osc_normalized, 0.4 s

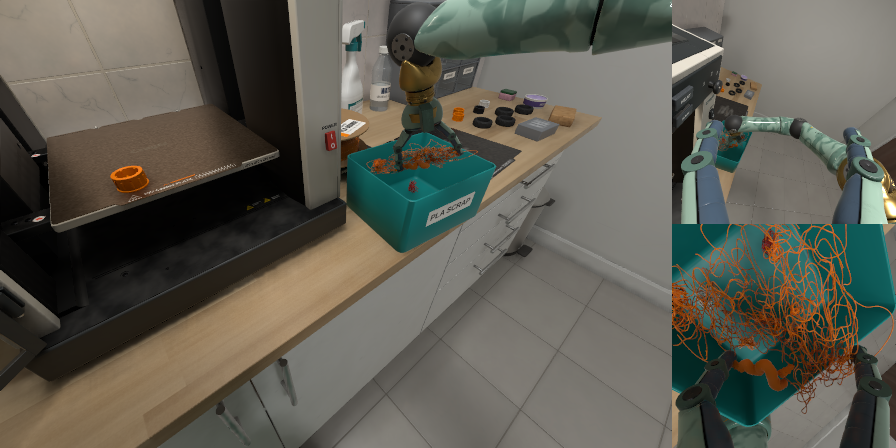R 323 -423 129, -15 -25 -96, -61 -74 28, 81, tips 0 -40 97, 0 52 95. L 295 -107 597, -11 -97 -20, -92 2 39, 83, tips 0 50 96, 0 -49 97. Camera 97 -55 345, 59 -48 -65, -63 -78 0

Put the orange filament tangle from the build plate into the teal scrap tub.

[0.002, 0.000, -0.278, 0.000, 0.000, 0.000, -0.60, 0.000, 0.000, 0.000, 0.000, 0.000, 0.000, 0.000, 0.000, 0.000, 0.000, 0.000, 0.000, -1.00, 0.000, 0.000, 0.000, 0.000, 0.000, 0.000]
